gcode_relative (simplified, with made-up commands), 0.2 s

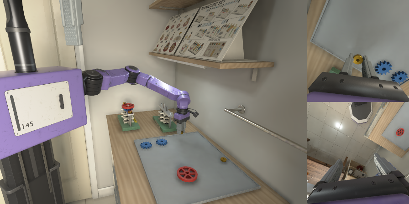R 509 -165 581, 0 0 -100, 0 100 0, 94. L 360 647 65, 0 0 -100, -24 -97 0, 28. Base. Camera 764 -285 572, -52 80 -30, 84 55 1

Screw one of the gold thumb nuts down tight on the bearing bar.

T2 G91 G1 X-8.5 Y6.0 Z40.5 A0.2 B0.2 C3.2 S1.4
